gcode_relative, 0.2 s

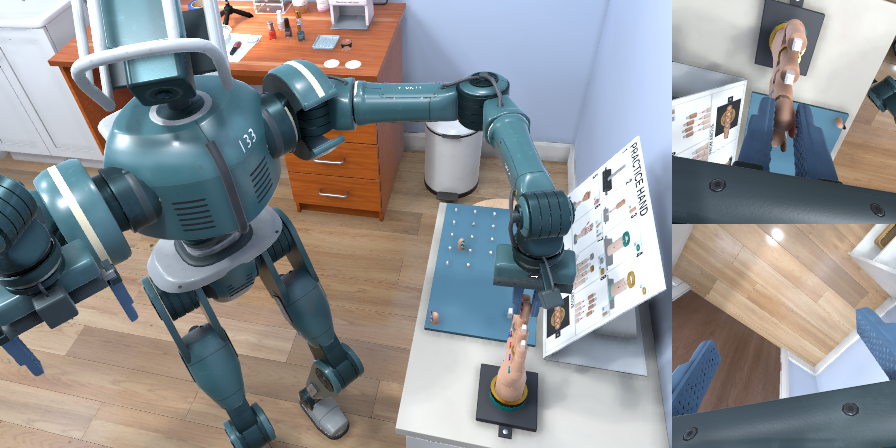R 306 -282 490, 0 0 -100, 0 100 0, 110. L 533 290 281, 1 2 -100, -77 -63 -2, 16. Base. Camera 837 -217 1036, -61 36 -70, 59 80 -10

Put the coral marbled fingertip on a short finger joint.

T2 G91 G1 X0.0 Y-0.3 Z-7.3 A0.0 B0.0 C0.0 S10.5
